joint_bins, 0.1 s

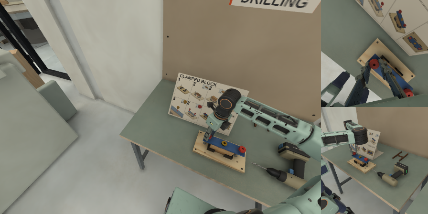R joints 47 90 88 119 -91 88 -166, 439 87 116, 0 0 -100, 85 -52 -1, 31. Torso joints 416. Base. Head 26 49. Camera -10 169 770, 59 29 -75, 43 -90 0

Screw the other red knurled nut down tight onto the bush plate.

128 126 126 128 129 125 170 38 129 128 128 128 128 128
